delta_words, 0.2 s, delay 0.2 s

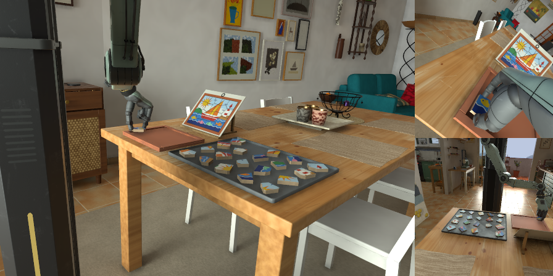R -289 330 1301, -6 100 -7, 68 9 72, 29, tips 19 23 149, 20 89 150, 8 54 76, -13 52 67. Base. Camera 371, 1 27 96, 100 -5 0

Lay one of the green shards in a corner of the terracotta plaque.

R left 1 down 10 tipaway 0 close 15t501512498i501489498m500500500r500500500 B500500500
